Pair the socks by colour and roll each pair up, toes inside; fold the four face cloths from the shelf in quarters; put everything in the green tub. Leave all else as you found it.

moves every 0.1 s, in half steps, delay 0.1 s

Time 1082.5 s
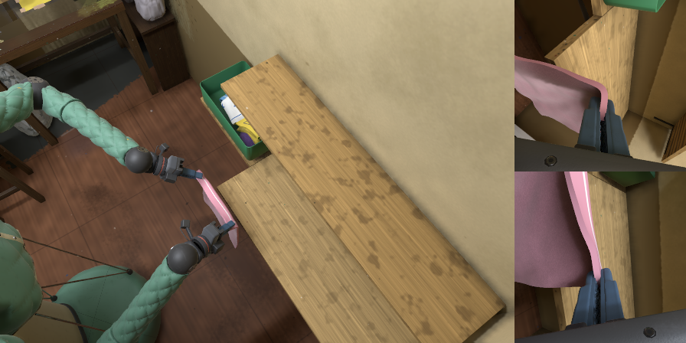C564 R473797345560550563534413537003e359833237 L444797388587550494550413497003e291769459

hold
R502498496 L500496497
R503500495 L502496496
L503498495
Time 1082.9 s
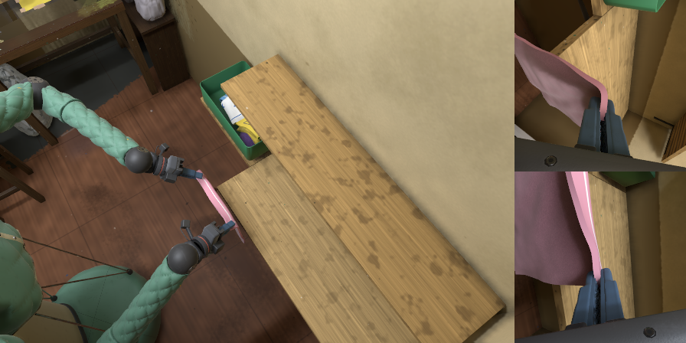C564 R473797345560550563534413537003e359833237 L444797388587550494550413497003e291769459

hold
hold
hold
hold
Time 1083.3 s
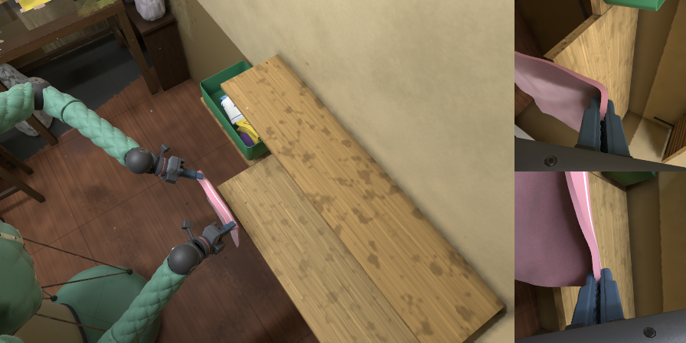C564 R473797345560550563534413537003e360833237 L445797388587550494550413497003e292770459

hold
hold
hold
hold
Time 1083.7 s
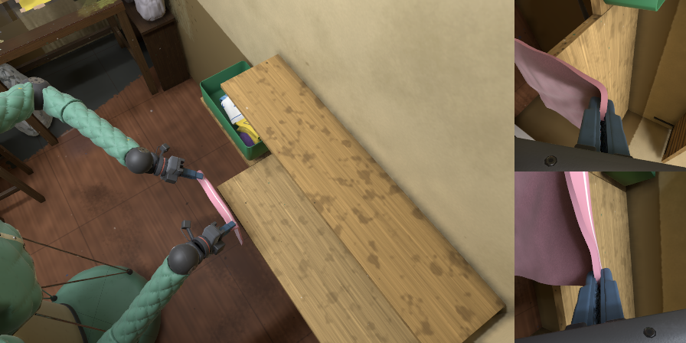C564 R473797345560550563534413537003e360833237 L444797388587550494550413497003e292770459

hold
hold
hold
hold
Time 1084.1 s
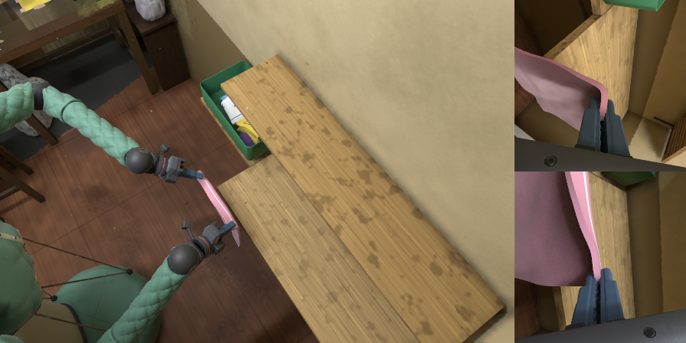C564 R473797345560550563534413537003e360833237 L444797388587550494550413497003e292770459

hold
hold
hold
hold
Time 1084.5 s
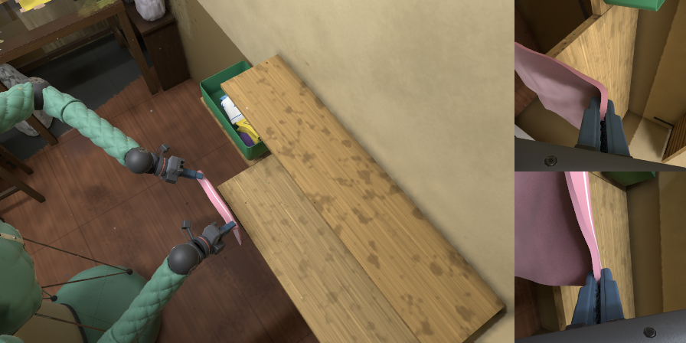C564 R473797345560550563534413537003e360833237 L444797388587550494550413497003e292770459

hold
hold
hold
hold
